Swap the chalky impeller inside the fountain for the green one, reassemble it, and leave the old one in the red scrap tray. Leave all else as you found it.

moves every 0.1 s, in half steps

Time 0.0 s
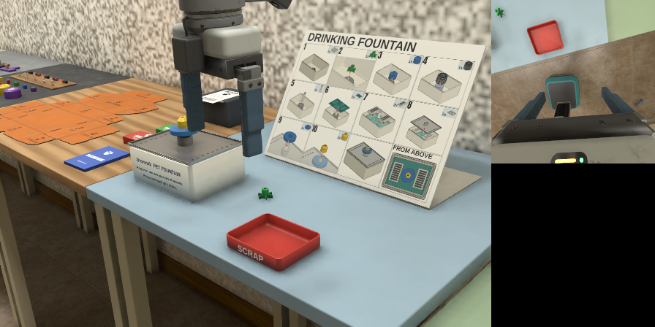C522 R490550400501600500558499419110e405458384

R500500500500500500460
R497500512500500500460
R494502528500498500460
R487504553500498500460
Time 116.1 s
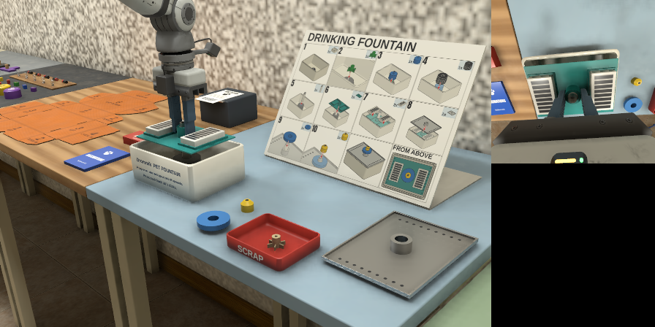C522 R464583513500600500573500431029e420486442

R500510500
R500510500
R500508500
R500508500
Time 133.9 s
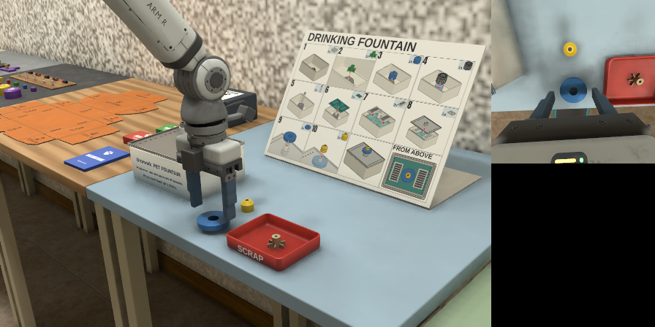C522 R480602460500600500573500432072e430477419

R501528498
R501532498
R500524500
R498512499
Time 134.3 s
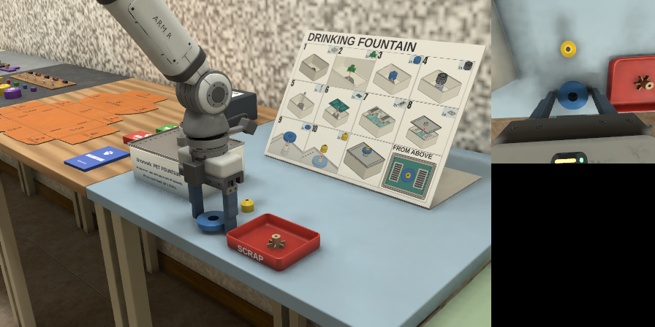C522 R480608460500600500572500431072e433480421

hold
R500500500
R500500500500500500460
R500500500500500500460
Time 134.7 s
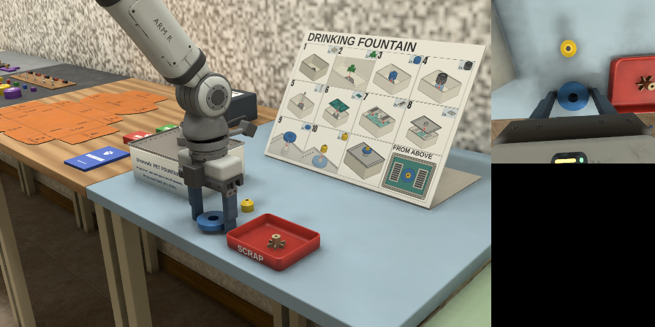C522 R480609460500600500572500431070e433480421

R500498500500500500460
R500498500500500500460
R500500500500500500460
R500500500500500500490
R500496500500500500490
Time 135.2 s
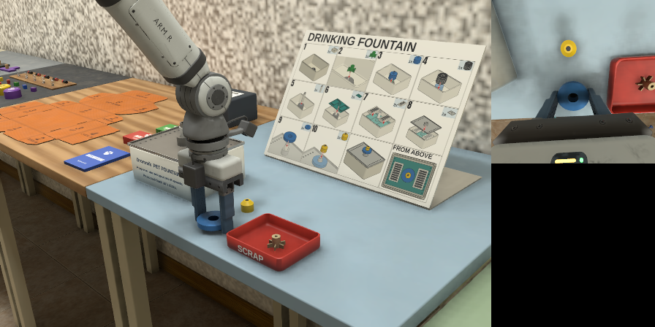C522 R480609460500600500572500431057e433480421

R500482500500500500490
R499466502
R497444512
R493428525
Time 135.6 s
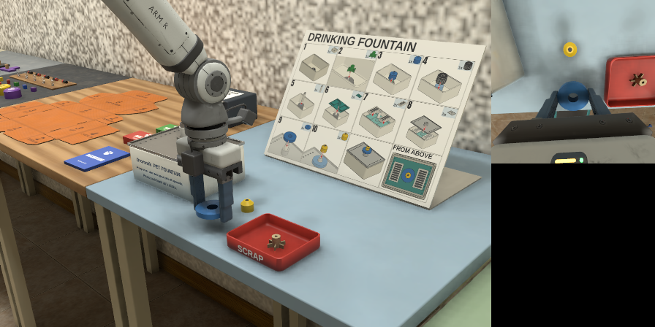C522 R480601461500600500572500431057e430477419

R487424543
R480426557
R479434570
R476444577
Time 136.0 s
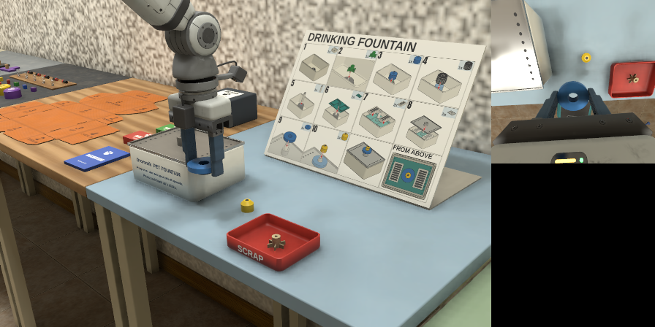C522 R477587471500600500572500431057e423473420

R473452582
R473458587
R473462589
R473466589
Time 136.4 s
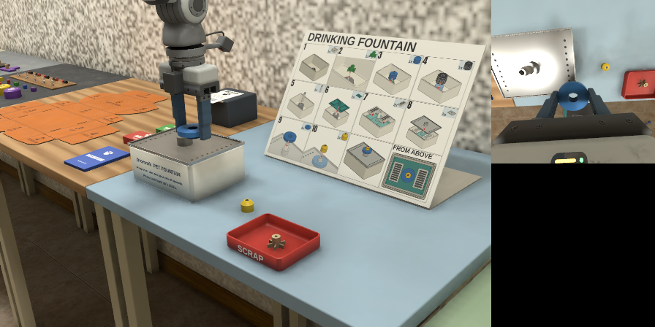C522 R471576491500600500572500431057e419475427

R473472589
R473480587
R478494571500498500500
R482508553
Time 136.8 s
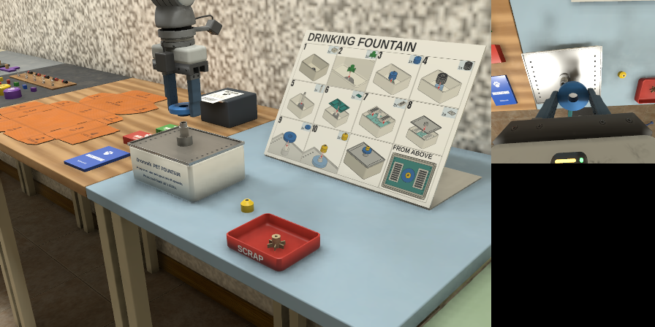C522 R465571509500600500573500431057e418481436

R490516531
R497518512
R499512502
hold
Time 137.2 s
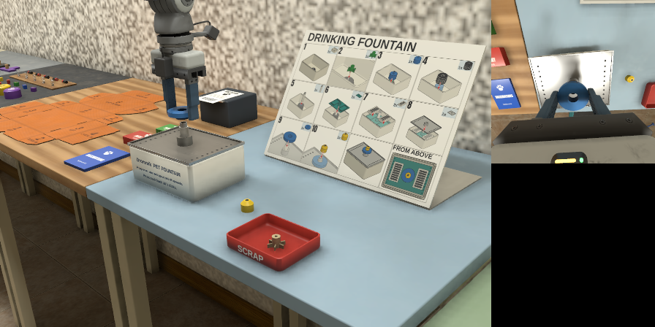C522 R464575514500600500573500431057e419484440

hold
hold
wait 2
R500504500
R500508500
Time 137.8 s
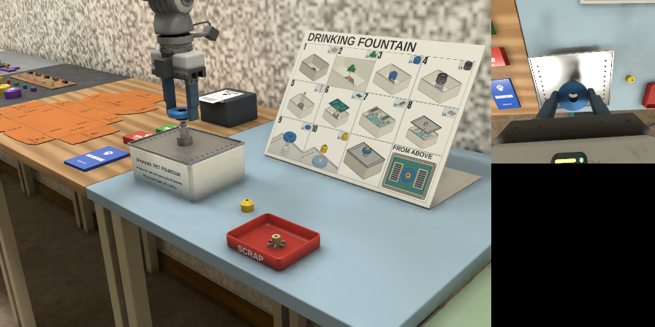C522 R464575514500600500573500431057e419484440

R500510500
R500510500
R501510498
R501512498
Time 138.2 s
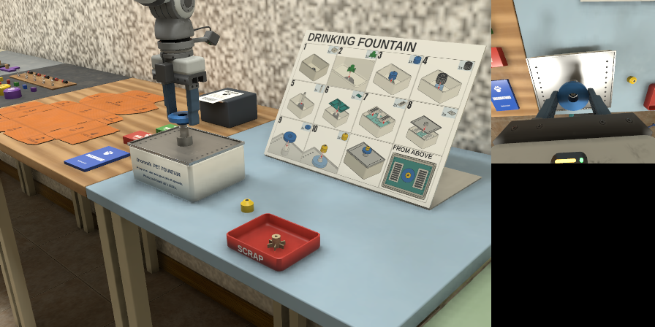C522 R464578514500600500573500431057e419485440

R500512500
R500510500
R498510499
R498510499
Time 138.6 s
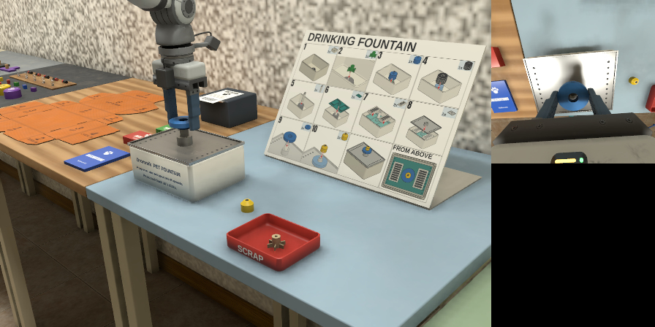C522 R464580514500600500573500431057e419486441

R500510500
R500512500
R500512500
R500510500
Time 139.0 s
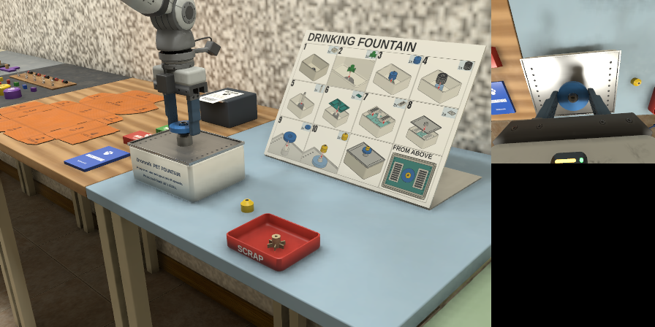C522 R464583514500600500573500431057e420486442

R500510500
hold
R498502499
hold
